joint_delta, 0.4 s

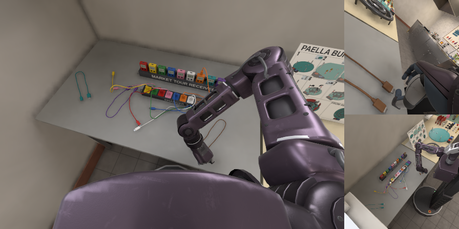R joints 82 17 -138 120 92 -70 -123, 222 -128 837, -2 -2 -100, -73 -68 3, 16, tips 14 19 91, 14 59 91, 6 37 63, -8 34 56, -18 33 50. Torso joints 732. Base. Head 0 63. Camera 114 -2 1433, 45 0 -89, 0 -100 0

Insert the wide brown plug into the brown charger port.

R495508496478500502478499t500500499i500500500m500500500r500500500l501500499 B500500500 E501500
